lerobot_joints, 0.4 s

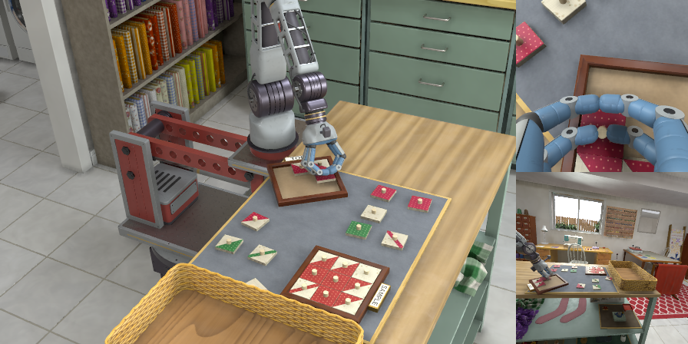R joints 39 -2 139 -8 13 101, 654 -283 37, 36 -34 -87, -69 -73 0, 0, tips 18 -8 130, 18 5 130, -18 12 130, -18 -12 130. Torso joints 217. Base. Camera 1345 -1745 1154, -44 70 -56, 87 50 -6
{"j1.pos": 39.2, "j2.pos": -1.7, "j3.pos": 138.6, "j4.pos": -8.0, "j5.pos": 13.4, "j6.pos": 101.4, "grip.pos": 0, "thumb_x.pos": 18.4, "thumb_y.pos": -8.3, "thumb_z.pos": 130.3, "index_x.pos": 18.4, "index_y.pos": 4.6, "index_z.pos": 130.1, "middle_x.pos": -18.4, "middle_y.pos": 12.1, "middle_z.pos": 130.3, "ring_x.pos": -18.4, "ring_y.pos": -12.1, "ring_z.pos": 130.2, "t1.pos": 216.8, "forward.pos": 0.0, "left.pos": 0.0, "turn_left.pos": 0.0}

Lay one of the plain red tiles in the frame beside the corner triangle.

{"j1.pos": 39.0, "j2.pos": -1.2, "j3.pos": 139.1, "j4.pos": -9.0, "j5.pos": 12.5, "j6.pos": 102.5, "grip.pos": 0, "thumb_x.pos": 18.4, "thumb_y.pos": -7.0, "thumb_z.pos": 129.5, "index_x.pos": 18.4, "index_y.pos": 2.3, "index_z.pos": 128.5, "middle_x.pos": -18.4, "middle_y.pos": 9.2, "middle_z.pos": 128.8, "ring_x.pos": -18.4, "ring_y.pos": -8.8, "ring_z.pos": 128.5, "t1.pos": 216.8, "forward.pos": -0.1, "left.pos": 0.2, "turn_left.pos": 0.0}
